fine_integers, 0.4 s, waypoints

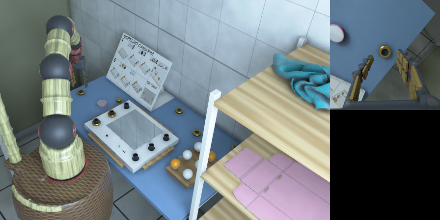R 660 372 75, 1 0 -100, -23 97 0, 64. Base. Camera -645 -665 1307, 70 27 -66, 40 -92 5
66007,37195,7499,-3569,31150,47,6368,0,0,0

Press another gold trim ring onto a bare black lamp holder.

66120,37185,2349,-3570,31155,46,6372,16,2,0
